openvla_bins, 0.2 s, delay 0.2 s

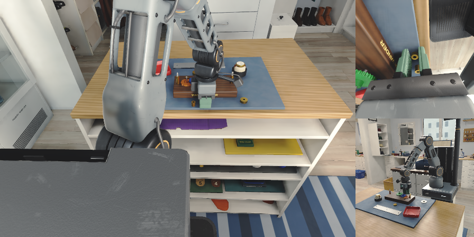R 95 -56 753, 5 73 68, -5 68 -73, 18. Base. Camera 503, -5 -73 -68

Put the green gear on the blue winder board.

128 127 127 128 128 128 70 128 128 128
